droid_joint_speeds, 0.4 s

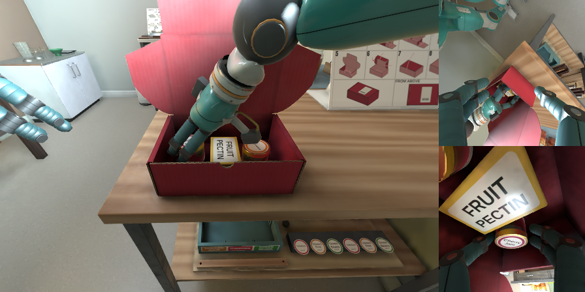R joints 76 39 -80 99 60 -50 -62, 484 27 45, 30 42 -86, -82 57 -1, 59, tips 0 -39 146, 12 37 147, -12 37 147. L joints 43 69 -34 107 -70 72 75, 407 196 145, -4 -64 -77, 77 47 -43, 76, tips 0 47 146, 12 -46 146, -12 -46 146. Torso joints 486. Base. Head -4 37. Camera 195 -6 257, 80 -6 -60, -7 -100 0

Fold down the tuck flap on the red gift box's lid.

[0.11, 0.48, 0.21, 0.42, 0.56, -0.21, 0.08, 0.62, 0.000, 0.020, 0.000, 0.000, -0.022, 0.000, 0.000, -0.022, 0.000, 0.35, -0.28, -0.12, -0.64, 0.46, 0.31, 0.67, 0.56, 0.000, -0.022, -0.002, 0.000, 0.018, -0.001, 0.000, 0.018, -0.001, 0.000, 0.000, 0.000, 0.000, 0.00, 0.00]
